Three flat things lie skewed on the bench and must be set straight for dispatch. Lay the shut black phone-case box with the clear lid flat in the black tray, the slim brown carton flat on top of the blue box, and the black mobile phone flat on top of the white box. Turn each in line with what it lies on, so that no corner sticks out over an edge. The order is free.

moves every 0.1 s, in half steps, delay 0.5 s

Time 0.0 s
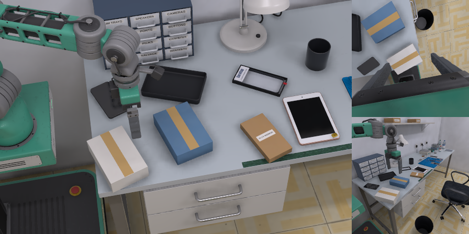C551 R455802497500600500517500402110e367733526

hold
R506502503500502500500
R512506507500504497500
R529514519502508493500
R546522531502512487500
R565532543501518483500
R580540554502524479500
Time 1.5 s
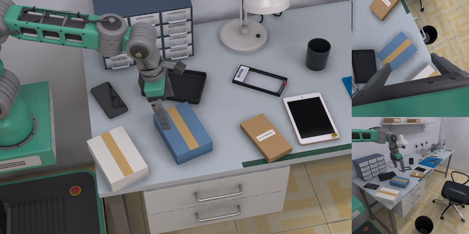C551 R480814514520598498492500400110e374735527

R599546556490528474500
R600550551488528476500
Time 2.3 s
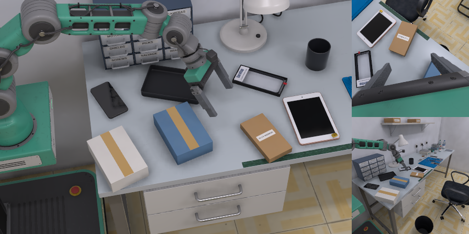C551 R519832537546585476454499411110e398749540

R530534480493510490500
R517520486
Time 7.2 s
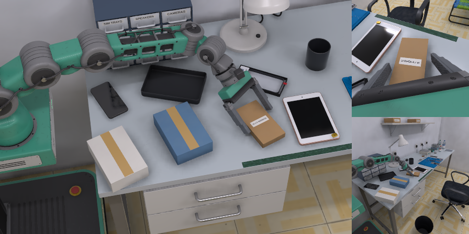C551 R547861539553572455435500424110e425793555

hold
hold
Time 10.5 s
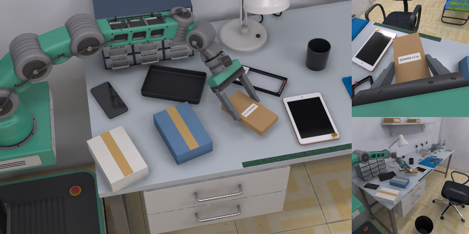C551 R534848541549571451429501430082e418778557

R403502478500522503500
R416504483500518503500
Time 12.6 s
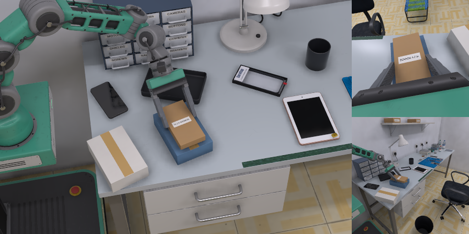C551 R485849531529572437409500458082e395755554

R500500500500500500515
hold
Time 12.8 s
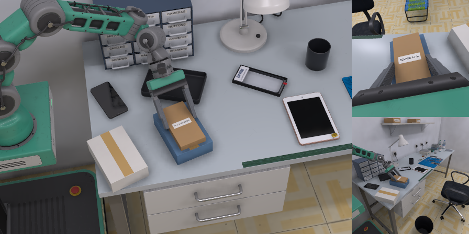C551 R485850531529572437409500458082e396755555

hold
hold
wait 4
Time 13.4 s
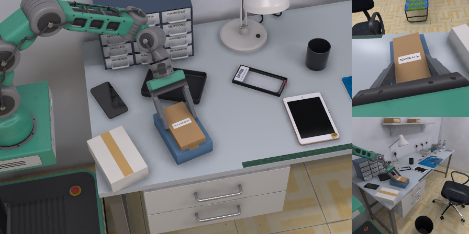C551 R485850531529572437409500458082e396755555

hold
hold
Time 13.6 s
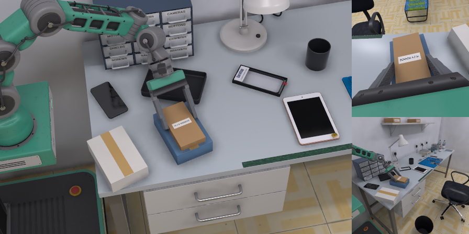C551 R485850531529572437409500458090e396755555

R500490500500500500513
R501478501
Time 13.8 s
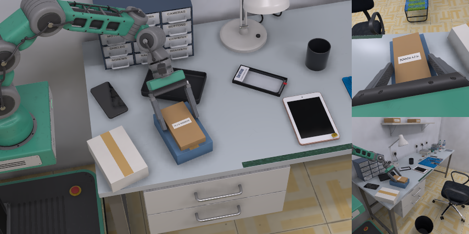C551 R485850531529572437409500458097e396755555

R512464513500496500500
R527456529501490501500
R551464554504480502500
R568478573506468503500
R579496585504462504500
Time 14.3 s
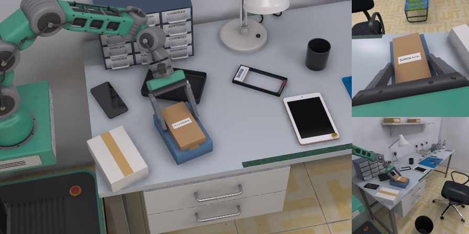C551 R485850531529572437409500458097e396755555

R582506590506460503500
R583514592506458503500
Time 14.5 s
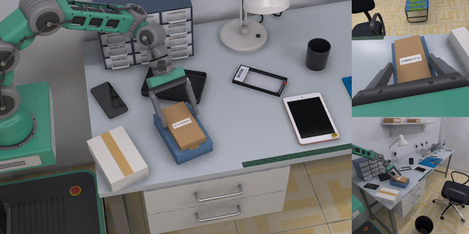C551 R486846532530572437410500457100e395754555

R583516592506458503500
R582518593506458503500
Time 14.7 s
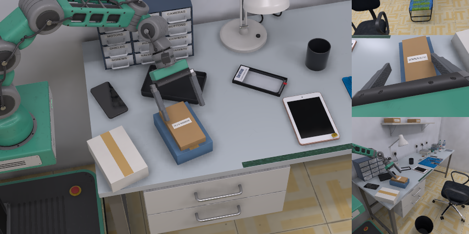C551 R490842537533573440412500452110e395754555

R582520593504458504500
R580518592504458504500
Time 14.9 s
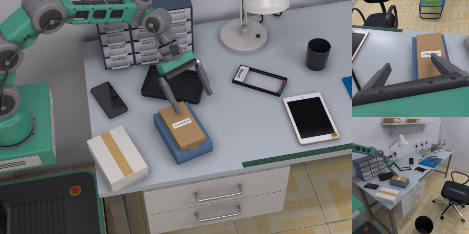C551 R498841545539574446419499441110e397755557

R578522589504458504500
R570522580504460502500
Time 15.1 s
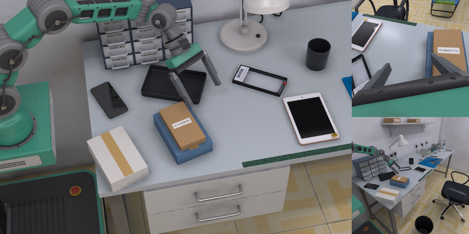C551 R506842555545576453428499430110e400758559

R560524570504466502500
R550526557503472503500
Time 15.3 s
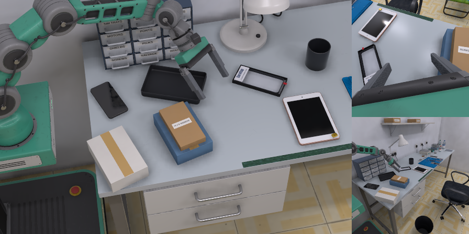C551 R514844564550577461439499421110e403762561

R537528542501480501500
R523522525503488500500
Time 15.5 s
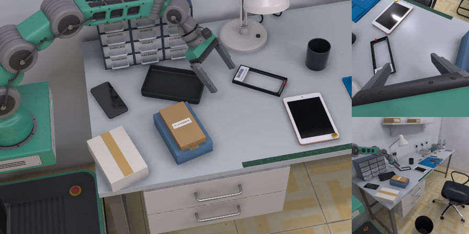C551 R522846573553579469450499413110e407766563

R512516513
R507510504
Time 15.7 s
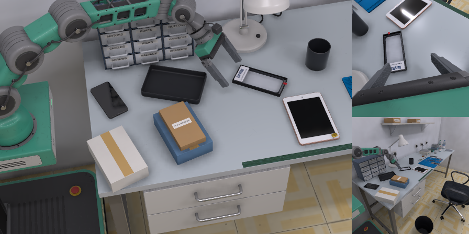C551 R529848582556580477463499407110e411771564

R501504501500498500500
hold
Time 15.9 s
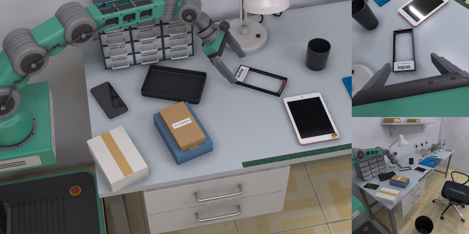C551 R534851588556581483472499404110e414777566

hold
hold
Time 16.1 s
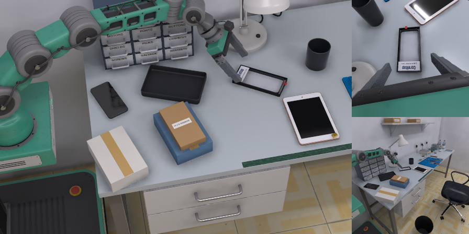C551 R537853591557581486476499403110e416781566

R506508497
R511516498
